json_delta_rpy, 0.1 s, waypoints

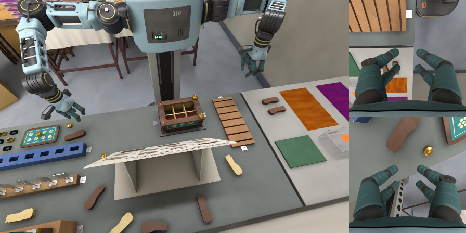R 320 -480 78, -8 6 -99, -52 -86 -2, 36, tips 18 -26 131, 19 26 131, -19 26 131, -19 -26 131. L 310 340 180, 1 0 -100, -100 4 -1, 32, tips 19 24 131, 19 -25 132, -19 -23 131, -19 24 131. Base. Camera 840 -119 691, -56 11 -82, 20 98 -1

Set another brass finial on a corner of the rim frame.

{"right": {"position": {"x": -10.0, "y": -52.2, "z": -32.6}, "rotation": {"roll": -0.9, "pitch": 0.4, "yaw": -2.2}, "thumb": {"thumb_x": 0.0, "thumb_y": -0.1, "thumb_z": 0.0}, "index": {"index_x": 0.0, "index_y": 0.1, "index_z": 0.0}, "middle": {"middle_x": 0.0, "middle_y": 0.1, "middle_z": -0.1}, "ring": {"ring_x": 0.0, "ring_y": -0.1, "ring_z": -0.1}}, "left": {"position": {"x": -0.1, "y": 0.6, "z": -0.1}, "rotation": {"roll": 0.0, "pitch": 0.0, "yaw": -0.2}, "grip": 0.28, "index": {"index_x": 0.0, "index_y": -0.1, "index_z": 0.0}, "middle": {"middle_x": 0.0, "middle_y": 0.1, "middle_z": 0.0}, "ring": {"ring_x": 0.0, "ring_y": -0.5, "ring_z": 0.1}}, "base": {"forward": 0.2, "left": -0.1, "turn_left": 0.0}}
